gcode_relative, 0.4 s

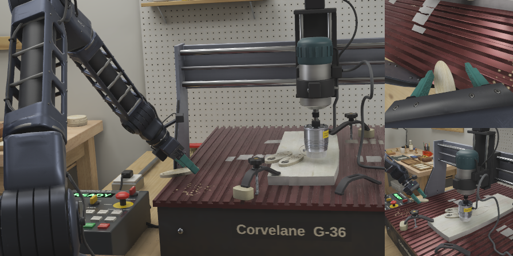R 205 745 25, 53 39 -75, 59 -81 0, 76. Camera 649 -1023 527, -23 95 -21, 97 22 -6

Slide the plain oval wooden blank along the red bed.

G91 G1 X7.1 Y-2.8 Z0.1 A0.2 B0.0 C0.1 S76.0
